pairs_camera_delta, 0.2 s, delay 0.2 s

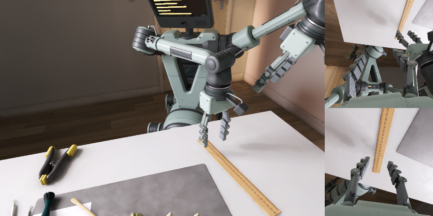R 160 92 631, 7 85 53, -92 25 -29, 56. L 300 -74 579, -22 61 76, -78 35 -51, 82. Camera 476, -7 -85 -52

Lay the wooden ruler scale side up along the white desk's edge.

R: position x=+5 y=+26 z=+10 rotation rx=-0.6 ry=-1.7 rz=-1.0 | L: position x=+4 y=+1 z=-1 rotation rx=+1.9 ry=-4.2 rz=-1.7
